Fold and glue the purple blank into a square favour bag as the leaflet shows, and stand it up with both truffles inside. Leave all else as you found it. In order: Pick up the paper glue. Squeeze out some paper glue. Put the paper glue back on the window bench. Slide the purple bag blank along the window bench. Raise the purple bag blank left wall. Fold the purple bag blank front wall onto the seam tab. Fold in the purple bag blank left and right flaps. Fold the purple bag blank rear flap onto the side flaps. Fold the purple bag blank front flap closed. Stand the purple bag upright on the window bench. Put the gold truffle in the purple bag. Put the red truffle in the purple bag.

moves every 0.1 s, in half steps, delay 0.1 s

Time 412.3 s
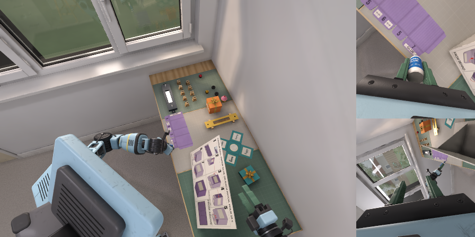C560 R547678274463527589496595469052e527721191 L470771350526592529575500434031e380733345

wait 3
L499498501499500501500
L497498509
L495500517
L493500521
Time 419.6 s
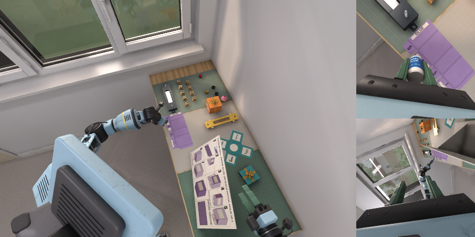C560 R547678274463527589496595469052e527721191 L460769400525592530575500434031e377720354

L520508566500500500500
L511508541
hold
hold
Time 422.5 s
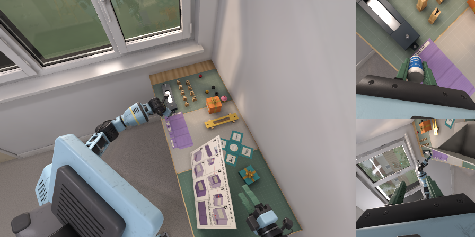C560 R547678274463527589496595469052e527721191 L468771412526592529575499434031e389719354

L519500507
L520500505
L520498505
L517500505
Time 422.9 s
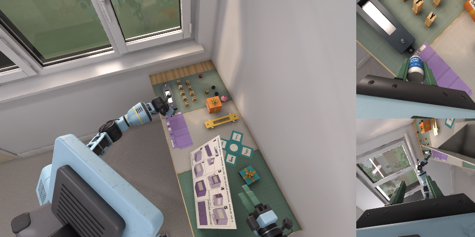C560 R547678274463527589496595469052e527721191 L472771413526592529575500434031e394718354

L518500504
L520500505
L520500505
L520500505
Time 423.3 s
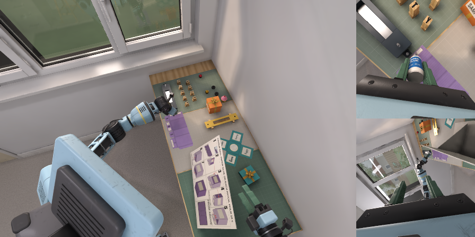C560 R547678274463527589496595469052e527721191 L476771414526592529575499434031e400717353

L519500507
L520500505
L517500505
L511500503
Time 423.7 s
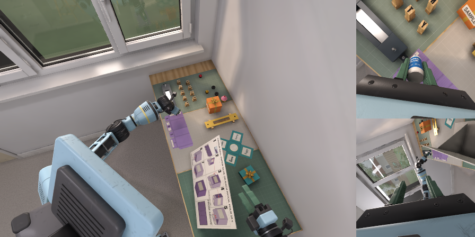C560 R547678274463527589496595469052e527721191 L481771416526592529575500434031e405716353

L501498501
L500492500
L500486500
L500478500
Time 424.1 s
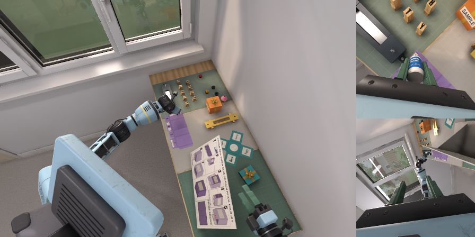C560 R547678274463527589496595469052e527721191 L481770416526592529575500434031e406715353

L499476501
L499484501
L500494500
hold
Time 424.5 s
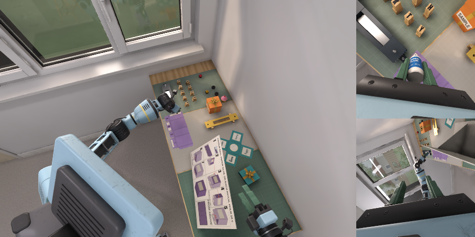C560 R547678274463527589496595469052e527721191 L481767416526592529575500434031e405714354

hold
R493502507 L510456484498512490500
R486502512 L519416466497526480500
R482502513 L526420444492540470500
R483504514 L532448423491550461500
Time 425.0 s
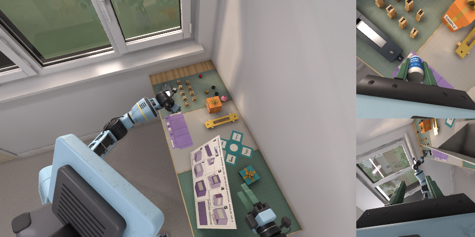C560 R545678275463527589496595469052e527722191 L484755411538589523566492425031e397714356

R485504516 L535452409491552455500
R483504514 L532442397492552453500e452532487
R483504512 L530434388492550453500
R483504512 L527430385492546453500
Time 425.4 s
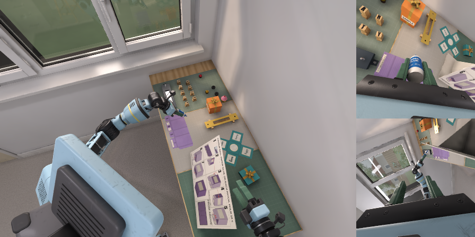C560 R541679279463527589496595469052e526723193 L490743390569572497527471408031e386720353

R483504512 L524428385491540458500
R482504513 L524426385492534459500
R482504513 L526426383492530462500
R483502512 L525428388491526463500
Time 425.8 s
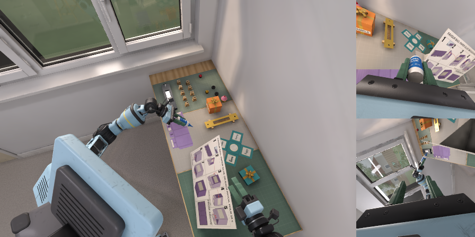C560 R538680282463527589496595469052e524724194 L495728365584547472490463408031e383726349

R485502510 L526428389491524463500
R485504510 L525428391492524465500e528538471
R485504510 L523426392492522465500e533536468
R486502509 L522426391491520466500e538534467
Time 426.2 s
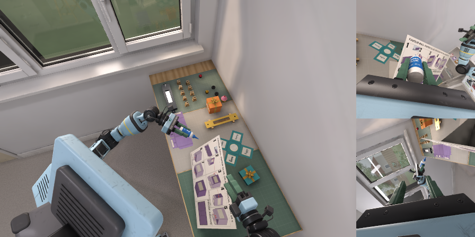C560 R534681284463527589496595469052e523726195 L500712341586522454464464414031e388734343

R487500507501500499500 L519424394491518466500e542530465
R487504507 L520428395489516468500e547530462
R487502507 L522426396491514469500e553526459
R487502507 L525428396491514469500
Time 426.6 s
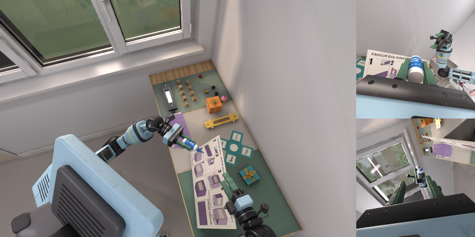C560 R531681286463527589496595469052e523727196 L505695318582497443445469423031e398740335

R489502506 L536444410494510477500
R490504504 L544464428495506487500
R493502504 L529482461
L510496490
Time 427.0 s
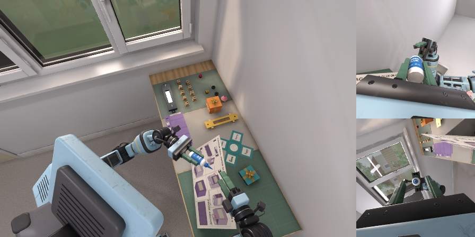C560 R529682287463527589496595469052e522727197 L512684299576483438436474428031e410741329

R499498501 L500500503500500500500
hold
L500500500
hold
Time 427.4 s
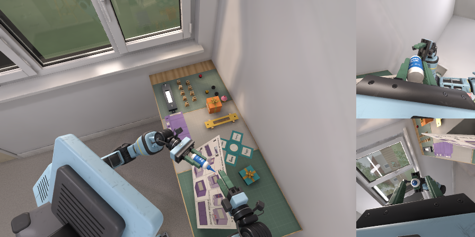C560 R529682287463527589496595469052e522727197 L512684299576483438436474428031e410741329

hold
hold
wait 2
R493494510 L501500499
R486488520 L506498497
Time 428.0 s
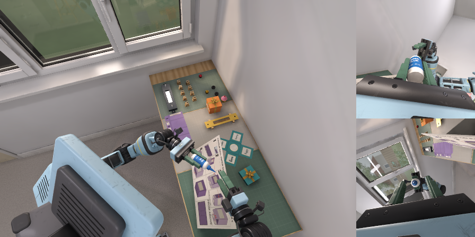C560 R529682288463527589496595469052e522727198 L512684299576483438436474428031e410741329

R478492523 L514496491
R472502523e488506521 L521496484
R469508523 L522494480
R468508525 L522494480
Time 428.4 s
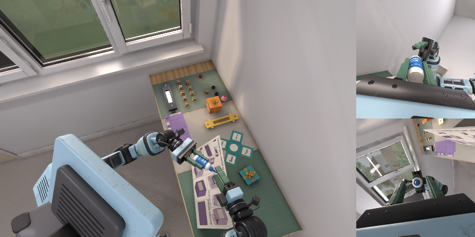C560 R524681293463527589496595469052e520727202 L516683297576483438436474428031e414740328

R471506522 L518498487
R478504517 L511498491
R489502509 L504496496
L501498499
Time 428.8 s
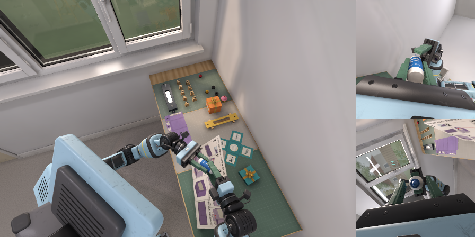C560 R518682297463528589496595469052e519728204 L519683294576483438436474428031e416739327

hold
hold
R500500500500498500476
hold
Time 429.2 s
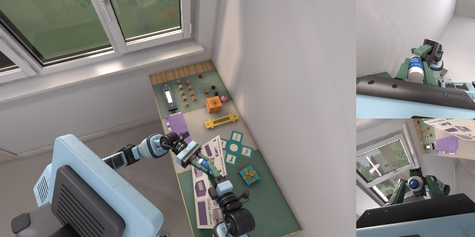C560 R518682297463528589496595469044e519728204 L519683294576483438436474428031e416739327

hold
hold
R500498500500500500495
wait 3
L500502500500500500521
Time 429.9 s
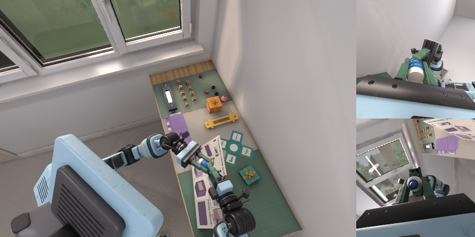C560 R518682297463528588497595469031e519728204 L519682294576482438436474428031e416739327

hold
hold
hold
R500502500
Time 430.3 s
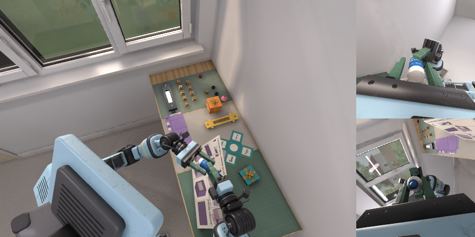C560 R518682297463528589497595469031e519728204 L519683294576482438436474428052e416740327

hold
hold
hold
R507498496 L490502507
R513498490 L482504513
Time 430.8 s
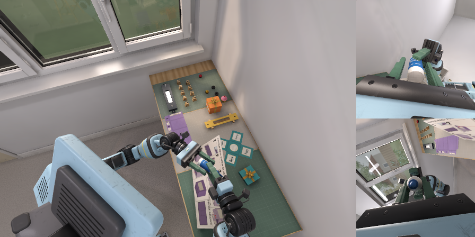C560 R518682297462528588497595469031e519728204 L519683294576482438436474428052e415740327

R520496485 L476506519
R522496483 L474506522
R528494480 L475506520
R535498475499502499500 L478504515
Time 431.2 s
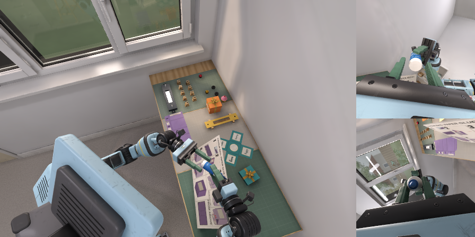C560 R523681294463528589497595469031e521727201 L514684299577482438436474428052e410741329

R566522469494502486500 L482504513
R596548467490502473500e522484466 L486504512
R611560465487502468500e522480466 L489502512
R612562467485504466500 L489502509
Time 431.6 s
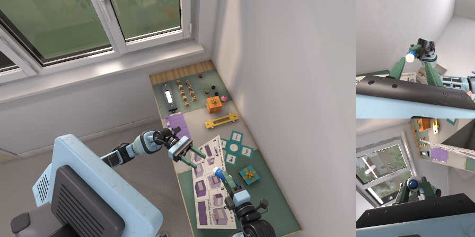C560 R539687287468537587508593464031e525723194 L510685301577483438436474428052e407742330

R611564465482504466500 L489502509
R608566465482502466500 L489504509
R608568465481500462500 L489502509
R605572468478500462500 L490502507
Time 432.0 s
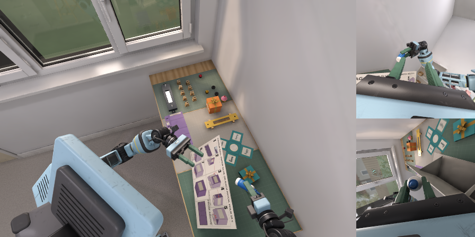C560 R563701279481554582530583453031e530717188 L507685303577482438436474428052e404742331

R605574471475500459500 L492502506
R607576472471500455500 L492502506
R604578472465498453500 L493502507
R603580474459496450500e509472522 L493502507
